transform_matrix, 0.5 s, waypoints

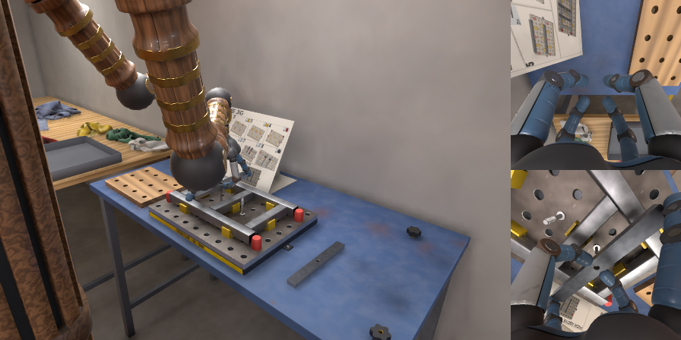R 521 99 957, -1 -1 -100, 0 100 -1, 22, tips 0 -20 163, 131 0 169, 0 21 163, -131 0 170. L 681 513 1057, 0 0 -100, -71 -71 0, 42, tips 0 31 179, 31 0 179, 0 -30 179, -31 0 179. Base. Camera -163 -663 1454, 69 61 -39, 67 -74 1
right matrix: -1.000 0.005 -0.008 0.521 0.005 1.000 -0.006 0.099 0.008 -0.006 -1.000 0.957; gripper: 0.022; thumb: 0.000 -0.020 0.163; index: 0.131 0.000 0.169; middle: 0.000 0.021 0.163; ring: -0.131 0.000 0.170
left matrix: 0.707 -0.707 0.002 0.681 -0.707 -0.707 -0.004 0.513 0.005 0.002 -1.000 1.057; gripper: 0.042; thumb: 0.000 0.031 0.179; index: 0.031 0.000 0.179; middle: 0.000 -0.030 0.179; ring: -0.031 0.000 0.179
base: 0.000 0.000 0.000

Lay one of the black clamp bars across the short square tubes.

right matrix: -1.000 0.005 -0.007 0.522 0.005 1.000 -0.006 0.100 0.007 -0.006 -1.000 0.951; gripper: 0.007; thumb: 0.000 -0.006 0.152; index: 0.124 0.000 0.174; middle: 0.000 -0.001 0.146; ring: -0.123 0.000 0.174
left matrix: 0.707 -0.707 0.002 0.681 -0.707 -0.707 -0.003 0.513 0.004 0.000 -1.000 1.057
